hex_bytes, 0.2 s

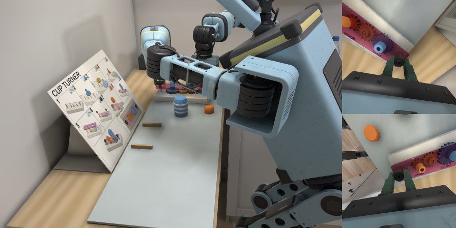R 118 519 1286, 0 100 -1, -94 0 35, 25. L -73 519 1333, 0 100 0, -98 0 -20, 25. Base. Camera 1452, -2 45 89, 100 5 0

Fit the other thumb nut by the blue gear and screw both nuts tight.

800800800800800800DE9800800800800800800DDE800800800
